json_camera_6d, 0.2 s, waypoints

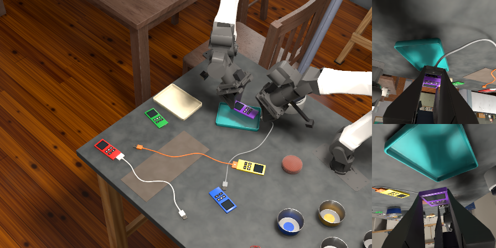R 164 -72 1798, 50 79 36, 57 -61 55, 39. L 271 -22 1756, -50 28 82, -57 61 -56, 25. Camera 1392, 2 -66 -75
{"right": {"position": [0.164, -0.072, 1.798], "rotation": [-0.657, 0.070, 0.751, 0.568, -0.610, 0.553], "gripper": 0.039}, "left": {"position": [0.271, -0.022, 1.756], "rotation": [0.655, 0.742, 0.140, -0.568, 0.606, -0.556], "gripper": 0.025}}

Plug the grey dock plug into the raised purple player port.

{"right": {"position": [0.164, -0.072, 1.798], "rotation": [-0.657, 0.068, 0.751, 0.569, -0.610, 0.552], "gripper": 0.029}, "left": {"position": [0.264, -0.025, 1.759], "rotation": [0.653, 0.744, 0.142, -0.569, 0.606, -0.556], "gripper": 0.015}}
